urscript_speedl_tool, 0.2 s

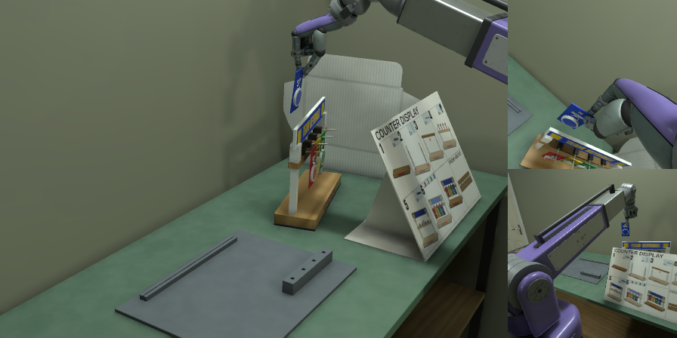R 116 329 1460, -11 99 0, -90 -10 42, 0, tips 16 43 122, 17 57 121, 6 35 77, -8 29 69, -17 31 60. Base. Camera 697, 1 36 93, 100 -2 0

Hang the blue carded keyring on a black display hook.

speedl(in_tool([-0.226, -0.070, 0.003, -0.04, 0.04, -0.10]), a=5)
rq_move(255)
set_thumb([0.000, 0.000, 0.000])
set_index([0.000, 0.000, 0.000])
set_middle([0.000, 0.000, 0.000])
set_ring([0.000, 0.000, 0.000])
set_little([0.000, 0.000, 0.000])
set_base([0.000, 0.000, 0.00])
